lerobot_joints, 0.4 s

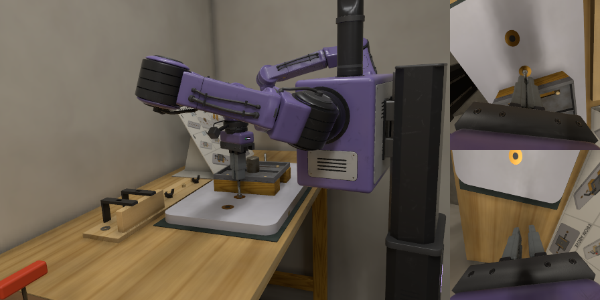R joints 163 56 14 107 -33 -90 107, 460 -381 145, 0 1 -100, 85 52 0, 18. L joints 114 41 75 132 -47 -94 4, 332 86 92, 0 0 -100, 93 -37 0, 6. Torso joints 706. Base. Camera -186 945 363, 54 -82 -20, -84 -54 -6
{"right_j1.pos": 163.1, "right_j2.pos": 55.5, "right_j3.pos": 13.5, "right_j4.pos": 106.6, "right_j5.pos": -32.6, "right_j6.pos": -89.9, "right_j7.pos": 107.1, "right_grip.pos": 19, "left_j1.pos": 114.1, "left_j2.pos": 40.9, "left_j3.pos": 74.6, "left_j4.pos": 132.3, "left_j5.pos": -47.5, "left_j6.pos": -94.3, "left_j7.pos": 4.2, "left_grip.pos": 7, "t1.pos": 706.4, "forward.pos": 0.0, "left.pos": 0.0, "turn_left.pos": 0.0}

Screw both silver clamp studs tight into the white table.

{"right_j1.pos": 162.7, "right_j2.pos": 55.4, "right_j3.pos": 13.7, "right_j4.pos": 106.4, "right_j5.pos": -32.5, "right_j6.pos": -89.8, "right_j7.pos": 107.0, "right_grip.pos": 19, "left_j1.pos": 102.5, "left_j2.pos": 42.6, "left_j3.pos": 84.8, "left_j4.pos": 132.1, "left_j5.pos": -48.1, "left_j6.pos": -104.7, "left_j7.pos": -51.7, "left_grip.pos": 0, "t1.pos": 706.3, "forward.pos": 0.0, "left.pos": 0.0, "turn_left.pos": 0.0}
